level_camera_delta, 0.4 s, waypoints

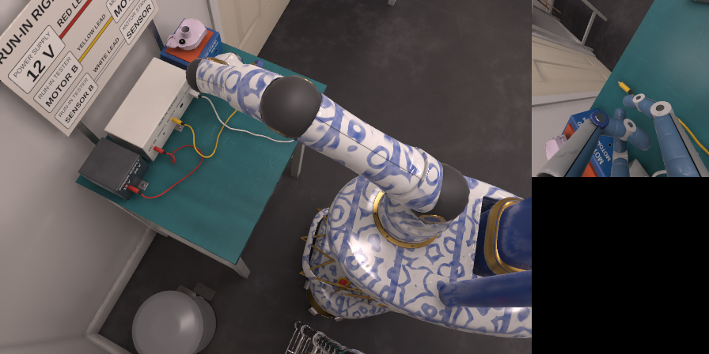R -91 938 632, 26 77 58, -31 64 -70, 21, tips 0 28 101, 12 6 146, -12 7 147. Base. Camera 1021, -2 95 32, 100 2 0

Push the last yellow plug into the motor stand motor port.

R504549511500500500499t500500500i500500500m500500500 B500500500
